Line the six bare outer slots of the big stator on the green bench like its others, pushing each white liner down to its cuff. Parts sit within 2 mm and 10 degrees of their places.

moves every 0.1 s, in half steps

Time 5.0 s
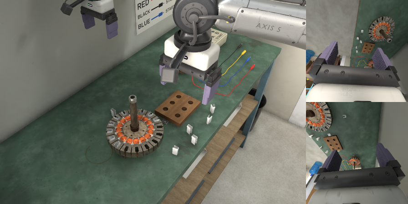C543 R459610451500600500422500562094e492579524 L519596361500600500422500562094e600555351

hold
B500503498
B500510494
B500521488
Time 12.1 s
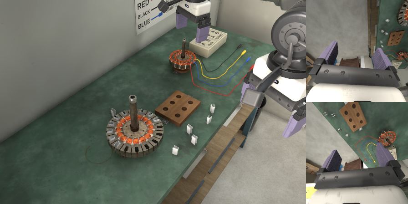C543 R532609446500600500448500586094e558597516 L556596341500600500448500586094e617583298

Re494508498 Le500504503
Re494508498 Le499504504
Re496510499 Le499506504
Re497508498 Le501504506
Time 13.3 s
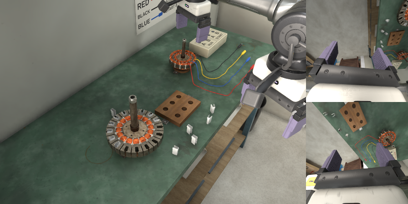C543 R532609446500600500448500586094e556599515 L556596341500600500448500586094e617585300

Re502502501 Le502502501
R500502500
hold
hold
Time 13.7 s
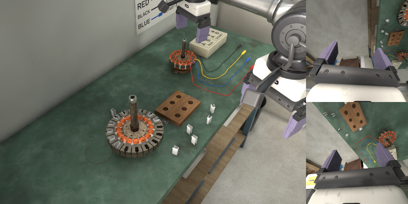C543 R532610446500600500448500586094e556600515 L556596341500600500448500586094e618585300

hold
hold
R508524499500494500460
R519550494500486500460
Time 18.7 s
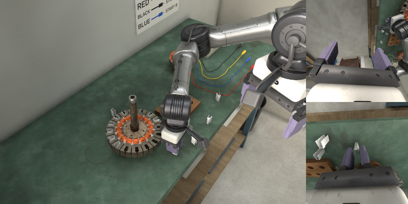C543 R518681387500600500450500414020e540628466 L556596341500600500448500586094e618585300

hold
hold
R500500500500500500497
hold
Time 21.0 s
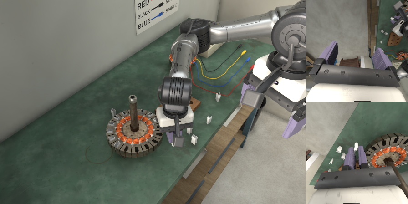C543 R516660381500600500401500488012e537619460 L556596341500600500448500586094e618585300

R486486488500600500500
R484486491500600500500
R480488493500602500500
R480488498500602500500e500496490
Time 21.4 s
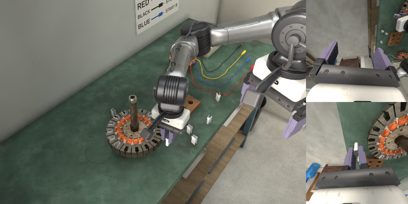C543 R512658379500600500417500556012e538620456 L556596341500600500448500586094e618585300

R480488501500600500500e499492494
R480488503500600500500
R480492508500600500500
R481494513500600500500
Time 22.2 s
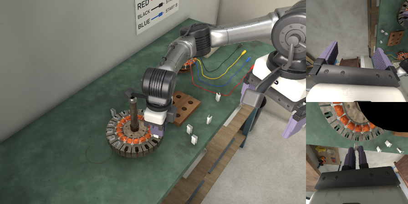C543 R504656383500600500541500591012e538622457 L556596341500600500448500586094e618585300

R495522507500550500500e503510507
R499522502500526500500
R500518500500510500500
R500510500
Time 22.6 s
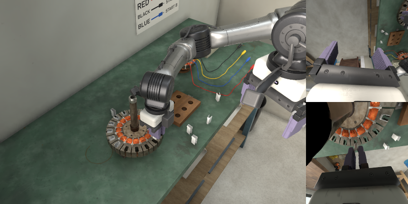C543 R504660384500600500562500579012e538623458 L556596341500600500448500586094e618585300

hold
R500500500500500500500
R500500500
hold
R498502499
R496504495
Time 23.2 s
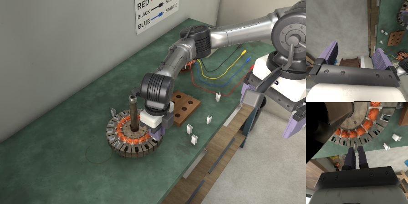C543 R504660384500600500562500578012e538624457 L556596341500600500448500586094e618585300

R498506496
R500506497
R500508500
R500510500
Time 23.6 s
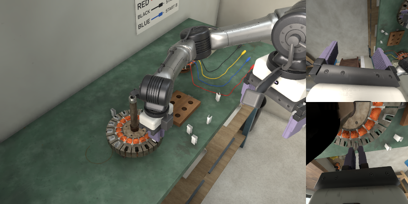C543 R503662383500600500562500578012e538624457 L556596341500600500448500586094e618585300

R500510500
R500510500
R500510500
R500512500
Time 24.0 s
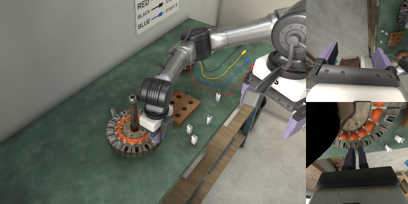C543 R503664384500600500562500578012e539625457 L556596341500600500448500586094e618585300

R500512500
R500512500
R500510500
R500510500
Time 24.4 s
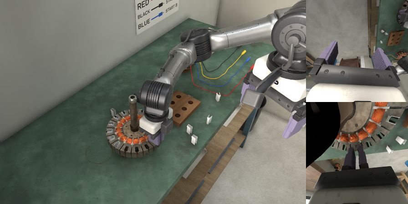C543 R503666384500600500562500579012e539626457 L556596341500600500448500586094e618585300

R500510500
R500510500
R500510500
R501510498
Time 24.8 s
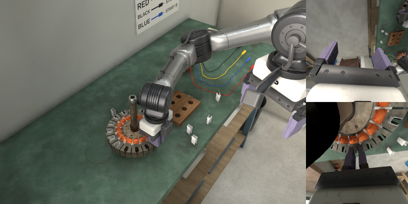C543 R503668384500600500562500578012e539627457 L556596341500600500448500586094e618585300

hold
R500502500
hold
hold
R500502500500500500508
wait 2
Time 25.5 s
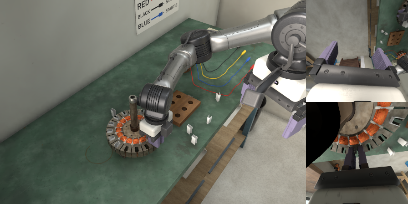C543 R503669384500600500562500578012e539628457 L556596341500600500448500586094e618585300

hold
hold
hold
R502492501
R504478501
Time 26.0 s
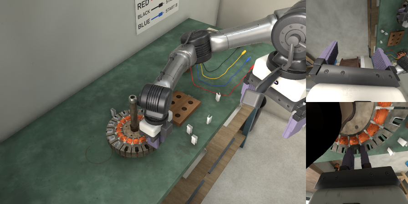C543 R503669384500600500562500578020e539628457 L556596341500600500448500586094e618585300

R518470505500502500506
R538478515
R566490527500504500500
R594498537500508500500e507508563
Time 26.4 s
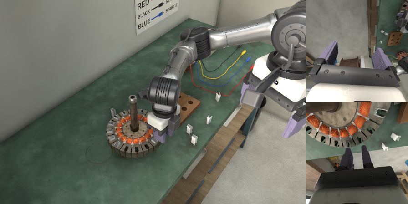C543 R511664386500600500563500577026e539627462 L556596341500600500448500586094e618585300

R606502540500510500500
R608506541500510500500
R594518534500508497500
R569532524500508497500
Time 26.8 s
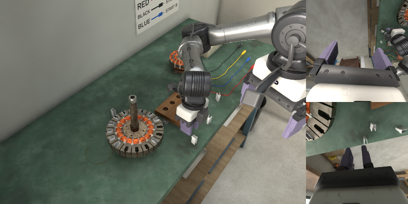C543 R532666394499600500568501573026e542630475 L556596341500600500448500586094e618585300

R540544513
R517546507
R505540503500502500500
R500528500
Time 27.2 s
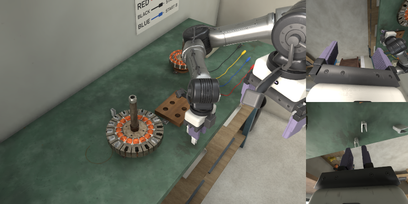C543 R537674396500600500570501571026e544635478 L556596341500600500448500586094e618585300

R500518500
hold
hold
hold
hold
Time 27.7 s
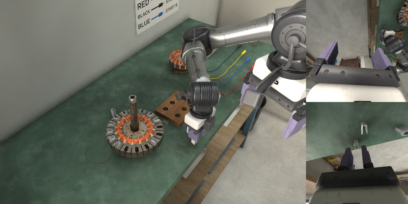C543 R537676396500600500570501571026e544636478 L556596341500600500448500586094e618585300

R500510500501500498497
R500520500501498498500
R500524500
R500518500
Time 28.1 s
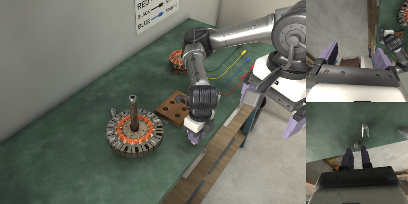C543 R537680396500600500570500572023e545637477 L556596341500600500448500586094e618585300

R500510500500500500497
R500506500
hold
R500500500500500500497
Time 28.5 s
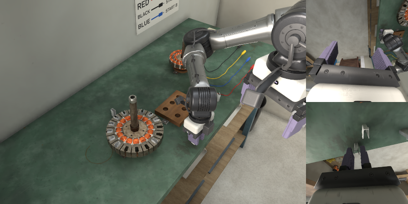C543 R537681396500600500570500572017e545638477 L556596341500600500448500586094e618585300

hold
R500500500500500500497
R500500500
R500500500500500500497
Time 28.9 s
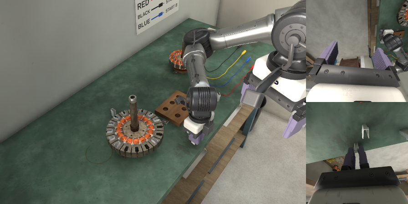C543 R537681396500600500570499572012e545638477 L556596341500600500448500586094e618585300

hold
R500500500499500502497
hold
R500500500
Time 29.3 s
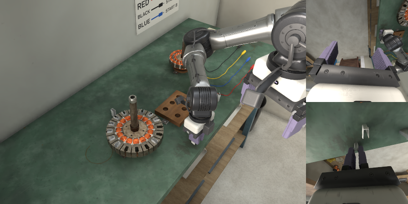C543 R537681396500600500570500572012e545638478 L556596341500600500448500586094e618585300

hold
hold
R500474500500504500500e492482497
R500444497500510500500
R495414489500518500500
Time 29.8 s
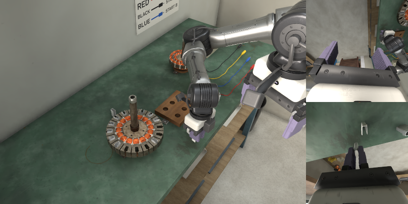C543 R537676396500600500572500569012e544635477 L556596341500600500448500586094e618585300

R491402474501528498500
R475414446501538498500
R453440421500544500500
R432466413500550500500
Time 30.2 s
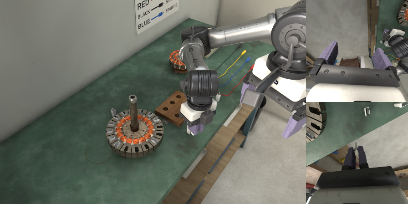C543 R532659386500600500587500549012e540629466 L556596341500600500448500586094e618585300

R415480419500554500500
R401492435500556500500e495476416
R389496449499556502500
R383500469500554503500
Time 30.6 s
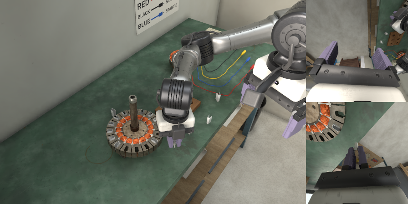C543 R513656372501600500599499513012e539625448 L556596341500600500448500586094e618585300

R378502485500550503500
R378504507500544503500
R383506523499538502500
R409512532500526503500
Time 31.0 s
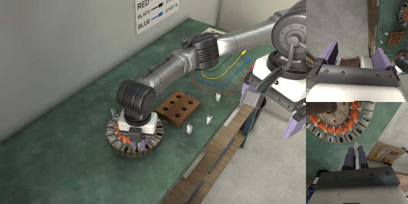C543 R488656372501600500598499480012e540619434 L556596341500600500448500586094e618585300

R439518531500516503500
R469522520
R486522510
R496514502
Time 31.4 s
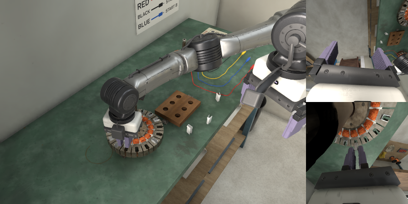C543 R480660376501600500596499473012e541617430 L556596341500600500448500586094e618585300

hold
hold
hold
hold
R500502500
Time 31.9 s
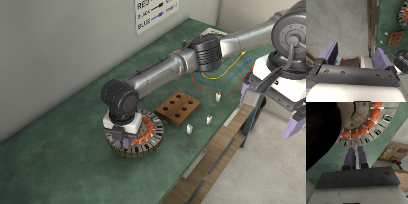C543 R480661376500600500596500473012e541618430 L556596341500600500448500586094e618585300

R500506500
R498508499
R498510499
R498512499
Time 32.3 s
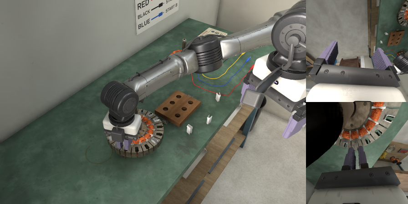C543 R480662376500600500596500473012e541618430 L556596341500600500448500586094e618585300

R500512500
R500512500
R500512500
R500512500
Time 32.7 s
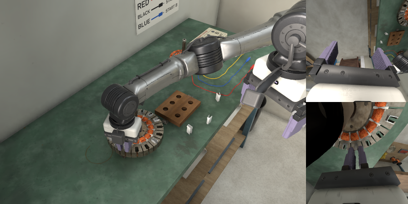C543 R480665376500600500596500473012e542619429 L556596341500600500448500586094e618585300

R500512500
R500512500
R500512500
R500512500
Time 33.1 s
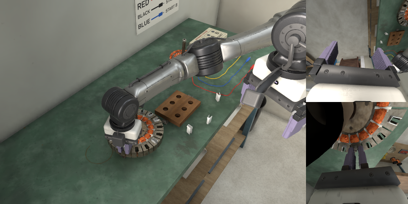C543 R480667376500600500596500474012e542620429 L556596341500600500448500586094e618585300

R500512500
R500510500
R500506500
hold
hold
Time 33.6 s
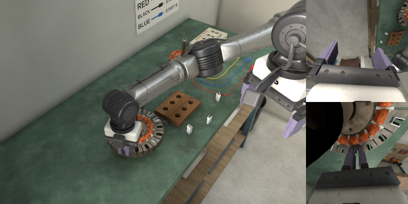C543 R480669376500600500596500473012e542621429 L556596341500600500448500586094e618585300

R500502500500502500508
hold
hold
hold
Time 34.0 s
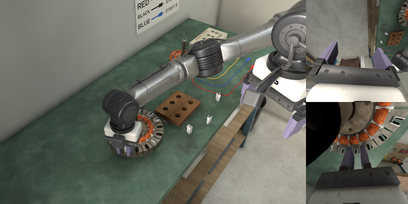C543 R480669376500600500596500473020e542621429 L556596341500600500448500586094e618585300

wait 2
R500486500500498500500
R500460500500496500500
R500426500499494502506e487462515
R499400502500490500500
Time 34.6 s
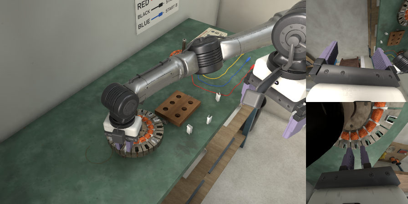C543 R480661376500600500597500475020e541618430 L556596341500600500448500586094e618585300

R498382503500484500500
R499372502500480500500
R498370510500476500500
R494372523500472500500
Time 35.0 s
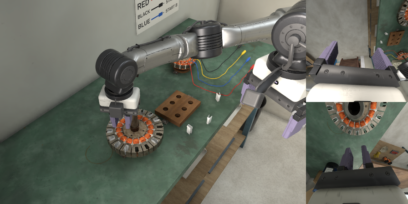C543 R480636377499600500599501488026e540605430 L556596341500600500448500586094e618585300

R488390548501470498500
R480414577501468498500
R472446603500468500500
R468472619500466500500e485488587
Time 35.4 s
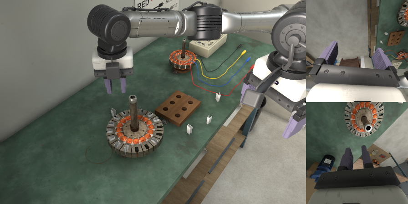C543 R476617391500600500599500511026e538595438 L556596341500600500448500586094e618585300

R467492624500466500500e487494591
R466508625500466500500
R468532615500466500500
R472558603501466498500
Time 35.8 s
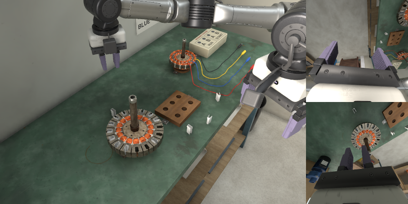C543 R469619416500600499594501535026e536596456 L556596341500600500448500586094e618585300

R479586578500466500500
R487610550500468500500
R493626527502470501500
R496634512502472501500
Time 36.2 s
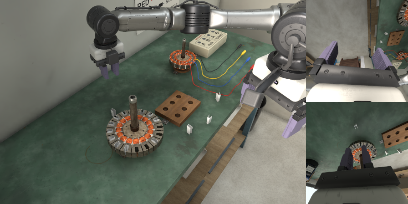C543 R466640428500600500583500556026e537608466 L556596341500600500448500586094e618585300

R499632504500474500500
R500628500500478500500e506550502
R498614499500484500500e507544493
R499590502500490500500e505538489
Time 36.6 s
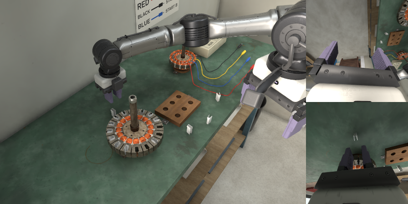C543 R465666429500600500573500568026e538619467 L556596341500600500448500586094e618585300

R500564500499494502500e503532492
R499542502499496502500e504518498
R500526500
hold
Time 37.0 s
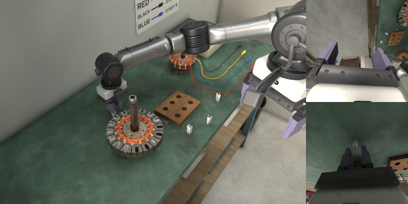C543 R466676429500600500571500571026e539624465 L556596341500600500448500586094e618585300

hold
hold
hold
R497512498500502500497
R495522497
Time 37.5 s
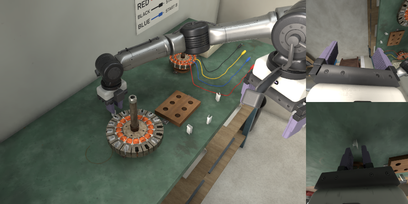C543 R465677429500600500571500570026e539624465 L556596341500600500448500586094e618585300

R497524498
R497516500
R499510502500500500497
hold
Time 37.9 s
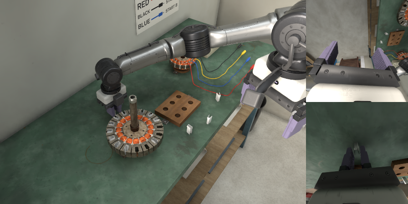C543 R465681429500600500571500570020e539626462 L556596341500600500448500586094e618585300

R501502498
R501500498500500500497
R500500500
R498500499500500500497
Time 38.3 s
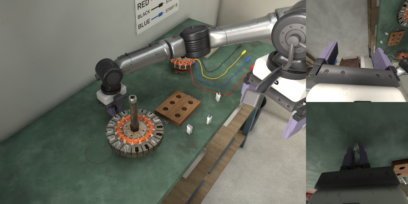C543 R465681429500600500571500570017e539626462 L556596341500600500448500586094e618585300

R498500499
R500500500500500500497
hold
R500500500502500501497
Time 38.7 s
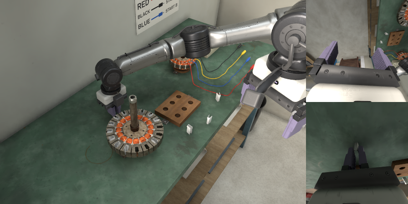C543 R465681429500600500571500570012e539626462 L556596341500600500448500586094e618585300

hold
R500500500500500500500
hold
hold
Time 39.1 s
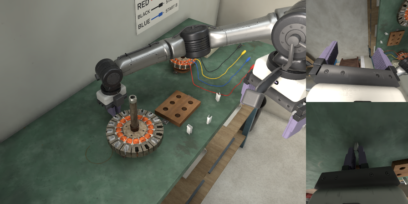C543 R465681429500600500571500570012e539626462 L556596341500600500448500586094e618585300

R500500500
hold
R500490500e500490497 L500492500e500490500
R500476500e498474499 L500476500e500476500
R498458499e500458500 L500458500e500460500
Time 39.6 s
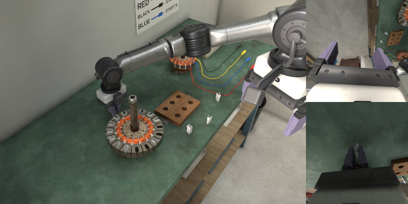C543 R465679429500600500571500570012e539623462 L556594341500600500448500586094e618583300

R498448499e499452502 L500448500e500452503
R500444500e499452502 L500444500e500448503
R502448501e500452503 L500448500e499450502
R502452501e500452500 L500450500e499452502
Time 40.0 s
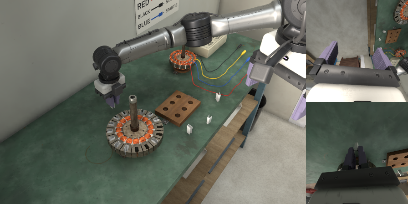C543 R465668429500600500571500570012e539613463 L556583341500600500448500586094e618572300

R500456500e498452499 L500454500e500454500
R500458500e500456497 L500458500e500456500
R500466500e501460496 L500468500e501460496
R500482500e501474496 L500482500
